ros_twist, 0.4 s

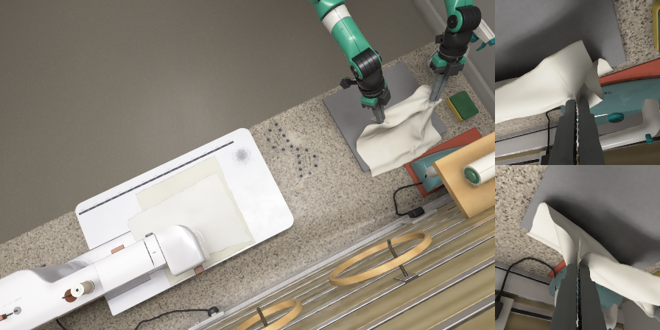R 415 -101 900, 46 27 -85, -50 86 0, 2. L 430 84 905, 51 -18 -84, 33 94 0, 2. Base. Camera 573 -632 1944, -19 9 -98, 44 90 0

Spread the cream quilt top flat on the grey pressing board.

right_twist: {linear: {x: -0.181, y: 0.014, z: -0.122}, angular: {x: -0.11, y: 0.20, z: -0.15}}
right_gripper: {position: 0.002}
left_twist: {linear: {x: -0.146, y: 0.006, z: -0.101}, angular: {x: 0.07, y: 0.21, z: 0.04}}
left_gripper: {position: 0.004}
cmd_vel: {linear: {x: 0.000, y: 0.000}, angular: {z: 0.000}}
